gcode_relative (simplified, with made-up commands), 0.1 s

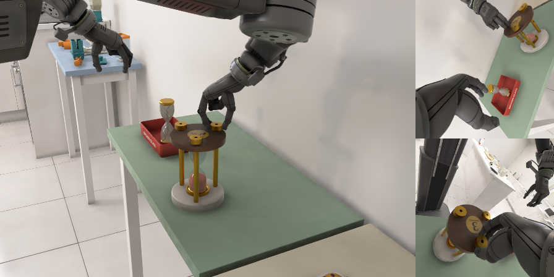R 485 -112 175, 0 0 -100, -49 87 0, 20, tips 13 23 104, 20 55 105, 5 54 105, -8 34 52, -18 33 47. L 438 208 244, 20 24 -95, -77 64 0, 50, tips 13 -7 105, 20 -71 106, 5 -70 105, -8 -34 56, -18 -32 50. Base. Camera -127 -685 533, 65 63 -42, 70 -71 1

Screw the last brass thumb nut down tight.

T1 G91 G1 X0.1 Y-0.3 Z0.0 A-0.1 B0.0 C-10.6 S4.4
T1 M100 (ring) 0.0 0.0 -1.2
T2 G91 G1 X0.0 Y0.0 Z0.0 A0.0 B0.0 C0.0 S50.5
